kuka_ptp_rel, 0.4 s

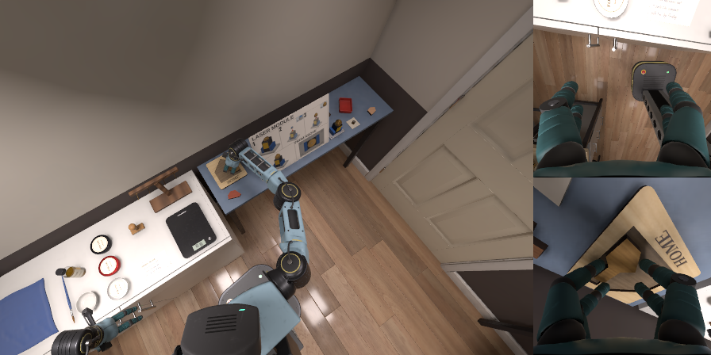R joints 64 41 -62 51 -101 71 55, 634 -350 32, 24 19 -95, -63 78 0, 44, tips 19 -30 131, 19 30 131, -19 26 130, -19 -26 130. L joints 29 113 -20 137 -68 83 -54, 309 336 213, 0 0 -100, 0 -100 0, 112, tips 19 66 131, 19 -66 131, -19 -66 131, -19 66 131. Torso joints 674. Base. Camera 111 -161 1206, 28 -23 -93, -64 -77 0

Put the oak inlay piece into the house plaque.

R: PTP_REL {A1 -0.15, A2 0.63, A3 -0.55, A4 1.20, A5 -1.54, A6 -1.36, A7 1.17}
R: GRIP(43.3)
R: SET_middle({middle_x 0.0, middle_y 1.8, middle_z 1.1})
R: SET_ring({ring_x 0.0, ring_y -0.4, ring_z 0.9})
